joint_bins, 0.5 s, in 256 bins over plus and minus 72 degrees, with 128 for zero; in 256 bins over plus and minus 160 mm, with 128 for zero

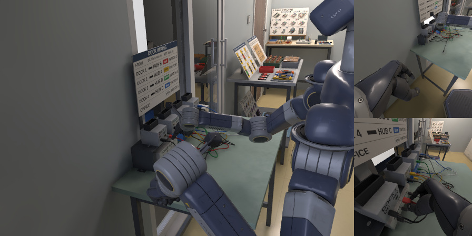R joints 20 53 -54 71 -10 -96 125, 662 -260 137, 58 -4 -81, -1 -100 4, 3, tips 16 33 125, 16 57 126, 6 45 62, -10 43 55, -22 42 51. L joints 79 58 -41 109 95 -107 3, 363 302 273, -15 -34 -93, -91 42 -1, 15, tips 15 -26 124, 15 -68 126, 6 -43 74, -10 -40 66, -21 -39 59. Torso joints 551. Base. Camera 115 797 714, 42 -83 -38, -90 -43 -6

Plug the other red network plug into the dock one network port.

122 136 134 116 136 124 121 0 128 128 128 128 128 128 128 128 128 128 128 128 128 128 128 128 128 128 128 128 128 128 38 128 128 128 128 128 128 128 128 128 128 128 128 128 128 128 128 128 128 128
